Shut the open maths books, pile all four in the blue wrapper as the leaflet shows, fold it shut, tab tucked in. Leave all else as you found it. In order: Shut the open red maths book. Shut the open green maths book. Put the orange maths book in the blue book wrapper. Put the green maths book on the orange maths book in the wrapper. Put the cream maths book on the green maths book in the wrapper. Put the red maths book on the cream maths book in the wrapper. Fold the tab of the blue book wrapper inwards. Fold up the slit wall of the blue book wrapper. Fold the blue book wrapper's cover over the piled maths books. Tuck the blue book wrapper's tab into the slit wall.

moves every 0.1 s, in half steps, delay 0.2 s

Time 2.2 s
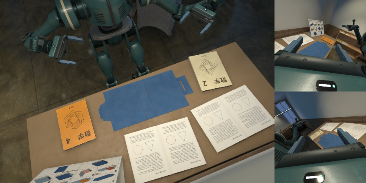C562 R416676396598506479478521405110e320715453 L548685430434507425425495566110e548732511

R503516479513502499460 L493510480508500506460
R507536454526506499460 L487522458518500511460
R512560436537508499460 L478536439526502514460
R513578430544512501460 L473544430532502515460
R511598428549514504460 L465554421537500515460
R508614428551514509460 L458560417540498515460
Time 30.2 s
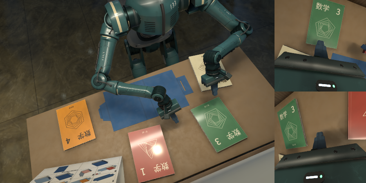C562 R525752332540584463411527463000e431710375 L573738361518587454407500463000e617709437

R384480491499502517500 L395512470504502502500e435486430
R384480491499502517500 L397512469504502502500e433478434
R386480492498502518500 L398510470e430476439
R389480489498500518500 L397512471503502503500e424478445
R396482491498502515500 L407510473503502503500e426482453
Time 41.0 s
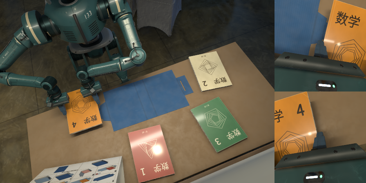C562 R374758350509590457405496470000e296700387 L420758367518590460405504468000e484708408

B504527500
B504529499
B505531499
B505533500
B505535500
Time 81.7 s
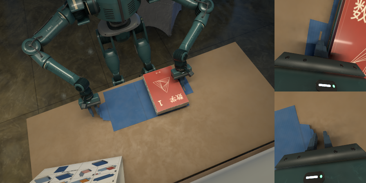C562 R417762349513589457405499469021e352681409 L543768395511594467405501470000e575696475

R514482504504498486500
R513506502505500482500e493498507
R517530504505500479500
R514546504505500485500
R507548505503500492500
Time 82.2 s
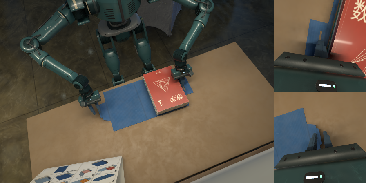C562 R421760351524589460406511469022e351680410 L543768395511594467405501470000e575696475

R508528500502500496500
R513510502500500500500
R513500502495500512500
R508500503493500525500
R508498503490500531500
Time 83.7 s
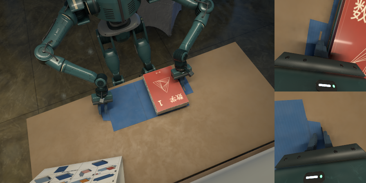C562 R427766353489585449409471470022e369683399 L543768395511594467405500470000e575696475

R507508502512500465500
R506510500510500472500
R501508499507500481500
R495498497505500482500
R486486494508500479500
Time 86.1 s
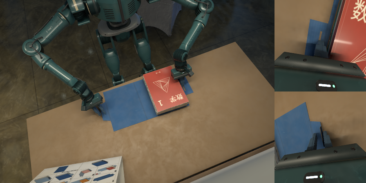C562 R426766352538586465409529470023e351684410 L543768395511594467405501470000e575697475

R529478509493498522500
R539478511491498529500
R543486512490500531500
R546494513490500525500e559492464
R543502512493500517500
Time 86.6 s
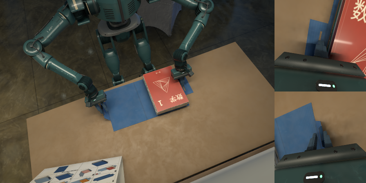C562 R433760354521589460405509469022e358682405 L543768395511594467405501470000e575697475

R531504507497500508500
R513500502
R483482493
R461462486
R456448483 L500510500
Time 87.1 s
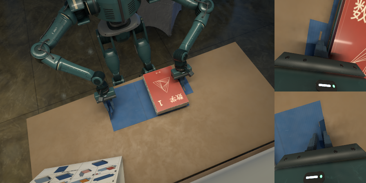C562 R437759356514589457405500469022e364681402 L543768395511594467405501470000e575697475

R464446487
R479464492
R493486495
R501500499501500501500
hold
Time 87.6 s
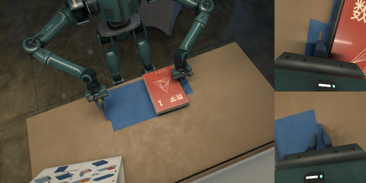C562 R430749353515589457405501468022e356676406 L543768395511594467405501470000e575697475

hold
R469504525499500501540 L504504504496502498500
R439508549500500503540 L509496510492502497500
R423510564498500504540e429500555 L515488516489500497500
R427514565498500504540e434500559 L519480518489500497500
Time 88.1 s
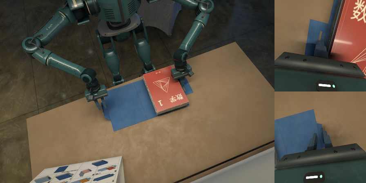C562 R426750357514589457405499469029e351677410 L543768395511593465404500471000e576696477

R433526560500500503540 L530480522489500497500
R440542550500500503540 L543484524490500498500
R464554532499500501540 L551494521
R488560513500500500540 L550506517
R501552501 L535516509
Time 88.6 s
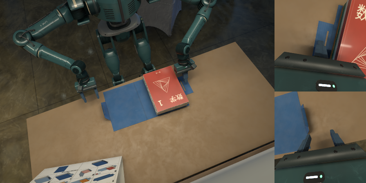C562 R409756371511589456405496468074e338679423 L551763400514589457404500471000e581694488

R503540500 L518522505
R500528500 L505522503
R500520500 L501520501
R499512499 L499512499
hold
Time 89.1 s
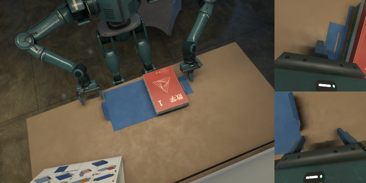C562 R408767372512589456405497468109e341682420 L557768402513589457404500471000e581694491

hold
R504504502 L495504497
R508502503 L490502495
R514500504500500503500 L485500495500500500500
R515502505 L485500495
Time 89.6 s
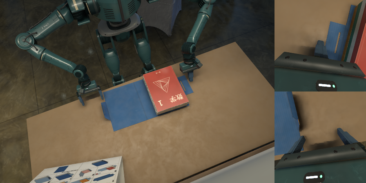C562 R409767372512589456405497469109e341682420 L557768402514589457404501471000e581695490

R510502502
L495500497
R506502500
hold
R506500500
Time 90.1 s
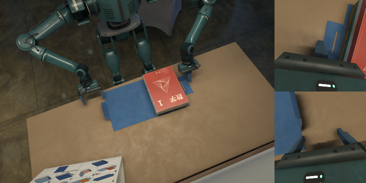C562 R410767373511589456405496469109e342683419 L555768402514589457404501471000e581695489

R506492500e504494496 L497496497
R506478500e501488499 L495492497
R510456502502500496500 L495484497
R514436504502500490500 L492478497e503488497
R525422507505500482500 L488472495
R538416509509500474500 L485472495
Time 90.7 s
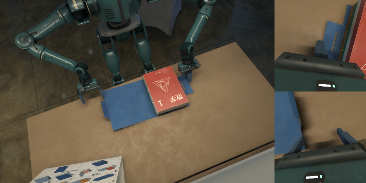C562 R411760373512589457405498469109e340679421 L555765401514589457404501470000e581694489

R554416516509500468500 L481472493
R568418520509500465500 L476472492
R575428521509500471500 L472476490
R581434524507500475500e520484477 L469478490
R590446529505500479500e536480460 L467482490
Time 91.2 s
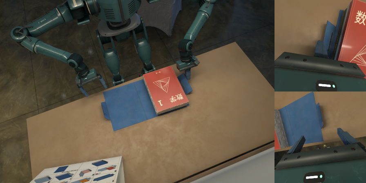C562 R424739377535587464408524469110e337676425 L551758400515589457405501470000e581692487

R597458531505500485500 L469490490
R600476531503500492500 L474504491
R597496531 L481514493
R579532526497500508500 L490524498
R560566519493500517500e596510436 L497526500499502501500
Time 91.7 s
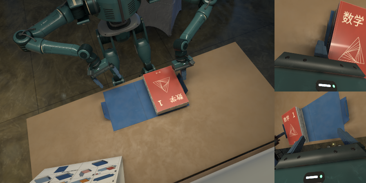C562 R451731386544584467411535471110e351672410 L544757398514589457404501471000e579692483

R538592512490500525500 L498522504492512500500
R519602507490500528500 L500512508485524498500
R505602503490500528500 L498508513482530498500
R499598501490500525500e565546480 L493512517483532499500
R497582500493500519500e552532486 L492516521483534499500
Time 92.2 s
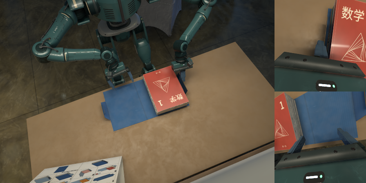C562 R458753388526588461406514469110e374680397 L544759398509584446401499483000e581694488

R500560500497500511500 L493510517480534499500
R504524502500500497500 L494506514482532500500
R507498505505500485500 L491508514482532500500
R514482504508500476500 L491508514481532503500
R519480507509500474500 L491508514481530503500
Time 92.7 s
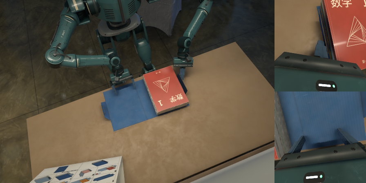C562 R459764389524589460406511469110e379686396 L542763403489573433401499516000e583693500

R529480509509500471500 L489508515480530505500
R535484512510500472500 L486510518481532506500
R539486514509500474500 L486512518481532506500
R539488514509500474500e496510504 L488508513483528505500
R539486514507500475500 L491506511490518504500
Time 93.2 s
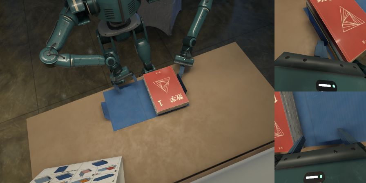C562 R468760392545583467411536471110e373688399 L539765407467560427409500542000e584692505

R539482511508500476500 L494502502496508501500
R542478514508500476500 L497500500
R546474515507500478500
R554478519505500479500
R560482519504500483500e534520493
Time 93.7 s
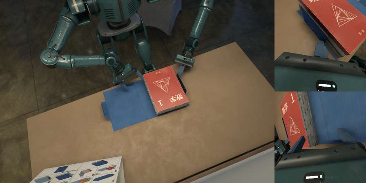C562 R477755395560575472420554474110e373692399 L538765408462557427412501547000e584690505

R561488521499498501500e565504482
R560492519493500519500e598484474
R556496517491500532500
R549502516489500536500
R539506514487500536500
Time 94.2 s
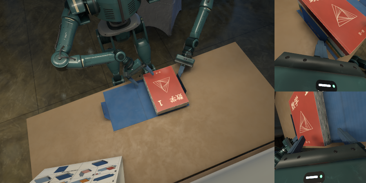C562 R493752400555578471417549473110e392692395 L538765408462557427412501547000e584690504

R529510512488500535500
R519512507490500531500
R512512505492500524500e560484508
R507510502493500517500
R503506500495500512500
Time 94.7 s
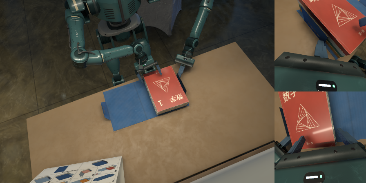C562 R500755402531587463407520469110e415687395 L538765408462557427412501547000e584690504

R500504500498500507500
hold
R500502500
hold
R496496498
R471472491500500503500
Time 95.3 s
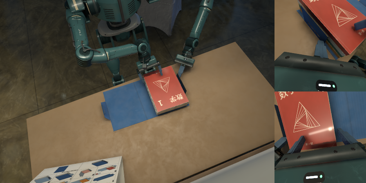C562 R500755403527588461406515469110e419686396 L538765408462557427412501547000e584690504

R442448480498500504500
R414452470498500504500
R400474466498500504500e401470489
R393490464498500507500e400474496
R393496464498500507500e395478502
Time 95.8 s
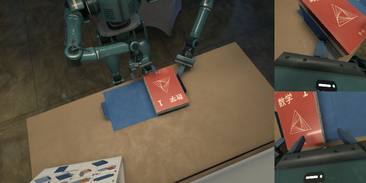C562 R484747397524588460406512469110e403679393 L538765408462557427412501547000e584690504

R391500465498500507500e393486512
R391502465498500507500e391486519
R391504465498500507500e394488528
R393508464498500507500e396496537
R393514464498500507500e401496542
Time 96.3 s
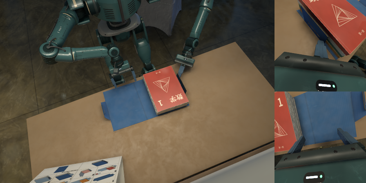C562 R456747388519589458405506468110e375675397 L538765408462557427412501547000e584690504

R393520464500502506500
R394526466500502506500
R396534467498500507500
R398540467498500507500
R401544467498500507500e442508552
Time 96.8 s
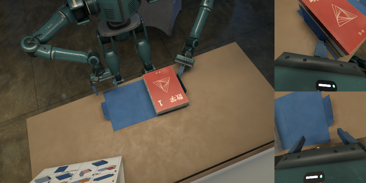C562 R426753378514589457405500468110e351676410 L538765408462557427412501547000e584690504

R417546473e461508540
R436546479e476508527
R462542488499500501500
R482534495
R494526500
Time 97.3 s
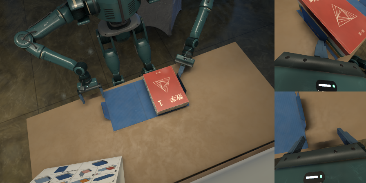C562 R409764372512589456405497468110e341679419 L538765408462557427412501547000e584690504

R500518500
R500510500
hold
hold
R504502502
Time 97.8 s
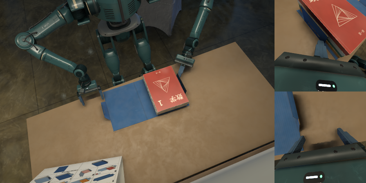C562 R409767372512589456405497468109e341680419 L538765408462557427412501547000e584690504

R510500502
R514500504
R514500504
R511500503
R510502502500500500500
hold
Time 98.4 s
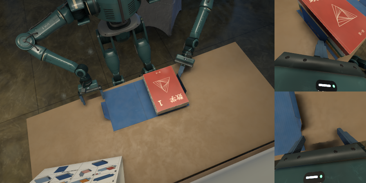C562 R410767373511589456405496469108e343680418 L538765408462557427412501547000e584690504

hold
R510498502
R510492502
R510482502500500497500
R513470502502500493500
R515456502503498489500
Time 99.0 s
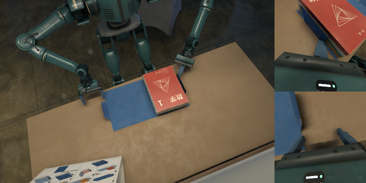C562 R410766373510589456405496469109e342680418 L538765408462557427412501547000e584690504

R517450504504498486500
R515464502
R510486502500500494500
R508496500
hold
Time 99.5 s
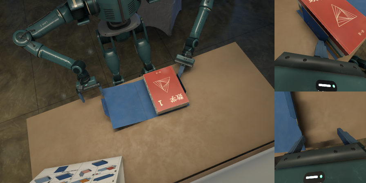C562 R412758373516589458405502468109e339678422 L538765408462557427412501547000e584690504

R510492502502500496500
R520468504503500489500
R532440509505500482500e491486516
R552424516507500475500e489482515
R565422519509500471500e497482505 L500502500
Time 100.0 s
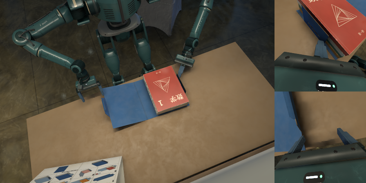C562 R413754374520589459405506469108e337677424 L538765408462557427412501547000e584690504

R581426524509500471500e508486491
R589434528509500474500e517484477
R597446531507500481500e536480457
R599456530505500485500e547478447
R602470533502500490500e569480436
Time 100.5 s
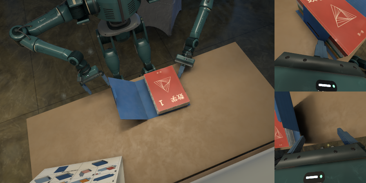C562 R434734380541585466410532470109e340672420 L539765408462557427412501547000e584690504

R602490533500500497500e583486428
R583530527497500508500e599496428
R561568521495500518500
R538596512491500526500
R519600507490498528500
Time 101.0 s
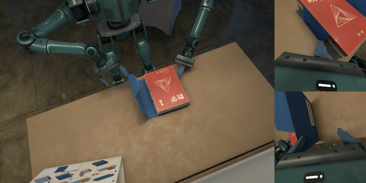C562 R455734388541585466410532471109e362670403 L539765408462557427412501547000e584690504

R505602503490498528500e581538468
R499600499490500525500
R499582499492500521500
R499562501495500512500
R504526502500500497500
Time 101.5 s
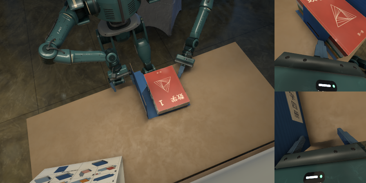C562 R459760389520589459405507469109e382681395 L539765408462557427412501547000e584690505

R508498503505500485500
R515480505508500476500
R522478507509500474500e467496508
R529480509510500472500
R538482512509500471500
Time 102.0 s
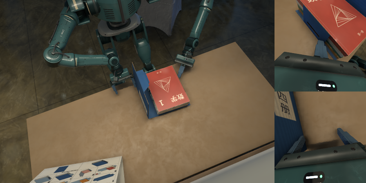C562 R461763390530588462407518470109e378683396 L539765408462557427412501547000e584690505

R542486514509500471500
R545490514509500474500
R545488514508500476500
R543484512508500476500e501512501
R543476512507500478500e503510500
